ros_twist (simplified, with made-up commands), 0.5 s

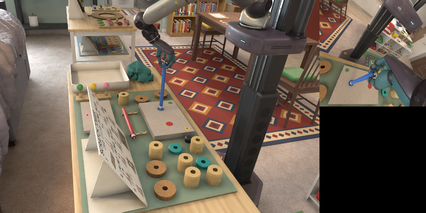R 455 -67 284, 0 0 -100, -96 29 0, 10, tips 15 34 124, 25 59 126, 7 60 125, -10 41 57, -22 41 52. Base. Camera 881 1063 773, -30 -81 -51, -95 31 8

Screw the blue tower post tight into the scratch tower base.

twist: {linear: {x: -0.003, y: -0.002, z: 0.000}, angular: {x: -0.01, y: -0.01, z: -2.14}}
gripper: {position: 0.000}
thumb: {thumb_x: 0.001, thumb_y: 0.007, thumb_z: -0.003}
index: {index_x: 0.000, index_y: -0.003, index_z: -0.002}
middle: {middle_x: -0.002, middle_y: -0.004, middle_z: -0.003}
ring: {ring_x: 0.001, ring_y: 0.004, ring_z: -0.002}
little: {little_x: -0.001, little_y: 0.003, little_z: -0.003}
cmd_vel: {linear: {x: 0.000, y: 0.000}, angular: {z: 0.000}}
